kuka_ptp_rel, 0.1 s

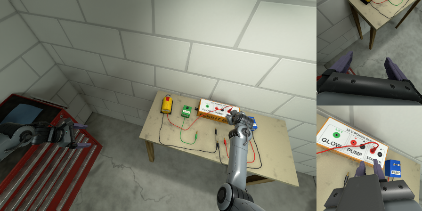R joints 16 1 41 77 5 -50 -52, 547 -582 136, 55 -36 -76, -6 -92 40, 26. L joints 79 50 -103 73 -43 24 -143, 588 277 230, 16 -54 -82, -98 -16 -9, 94. Torso joints 759. Base. Camera 229 -18 920, 54 -14 -83, -25 -97 0

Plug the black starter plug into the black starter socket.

R: PTP_REL {A1 -3.53, A2 0.89, A3 -2.55, A4 2.97, A5 -2.06, A6 0.01, A7 -3.29}
